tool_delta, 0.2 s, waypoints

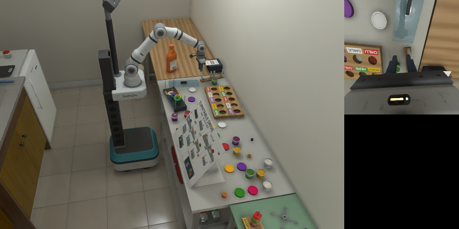R 268 1301 2039, 6 100 2, -31 0 95, 25. Base. Camera 1462, 1 67 74, 100 -1 0

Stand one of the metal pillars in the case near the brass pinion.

R470527517500505500500 B500500500
